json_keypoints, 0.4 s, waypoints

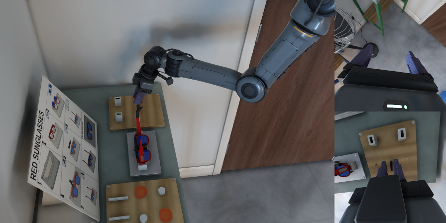R 224 -753 895, 24 -24 -94, -70 -71 0, 22. L 476 46 1040, -10 -51 -85, -97 25 -3, 94. Base. Camera 951 -108 1811, -58 -40 -71, -60 80 4
{"right": {"points": [194.7, -724.6, 1008.1, 238.5, -738.2, 895.3, 209.2, -768.0, 895.3]}, "left": {"points": [488.3, 107.5, 1142.5, 420.8, 60.2, 1038.3, 531.1, 31.6, 1042.2]}, "base": [0.0, 0.0, 0.000]}

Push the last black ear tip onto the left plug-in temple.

{"right": {"points": [191.1, -721.6, 964.4, 234.9, -735.4, 851.6, 205.7, -765.2, 851.6]}, "left": {"points": [488.1, 108.1, 1142.4, 420.5, 60.8, 1038.2, 530.8, 32.2, 1042.1]}}
